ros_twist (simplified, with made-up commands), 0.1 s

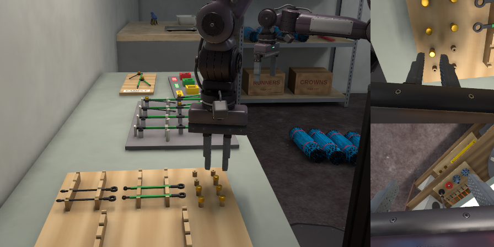R 352 -148 81, 0 0 -100, 0 100 0, 110. L 97 538 63, 0 0 -100, 86 51 0, 24. Base. Camera -298 1130 412, 59 -73 -35, -78 -63 0

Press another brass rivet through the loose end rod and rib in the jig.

right_twist: {linear: {x: 0.000, y: 0.000, z: 0.000}, angular: {x: 0.00, y: 0.00, z: 0.00}}
right_gripper: {position: 0.110}
left_twist: {linear: {x: -0.002, y: 0.001, z: -0.009}, angular: {x: 0.00, y: 0.00, z: 0.00}}
left_gripper: {position: 0.024}
cmd_vel: {linear: {x: 0.000, y: 0.000}, angular: {z: 0.00}}
